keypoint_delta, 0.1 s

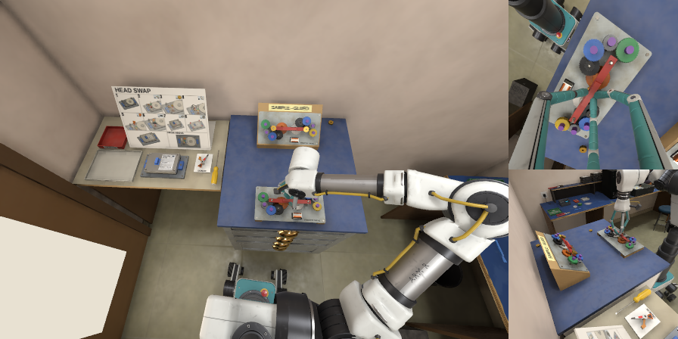R 143 841 319, 0 100 0, 2 0 100, 10, tips 0 -18 199, 6 5 198, -7 5 198. Base. Camera 907, 0 88 48, 100 0 0

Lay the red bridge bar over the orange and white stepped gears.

R500501500500499495500499504t500499500i502501500m496501500 B500500500
